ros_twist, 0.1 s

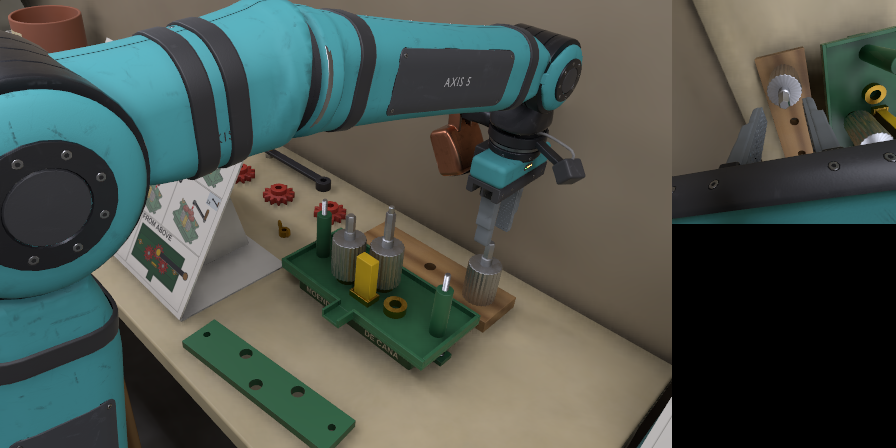R 662 58 141, 0 1 -100, -99 -12 0, 40. Base. Camera 88 -318 591, 51 64 -57, 80 -60 4

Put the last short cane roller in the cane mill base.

twist: {linear: {x: 0.001, y: -0.004, z: -0.041}, angular: {x: 0.00, y: 0.00, z: 0.00}}
gripper: {position: 0.040}
cmd_vel: {linear: {x: 0.000, y: 0.000}, angular: {z: 0.00}}
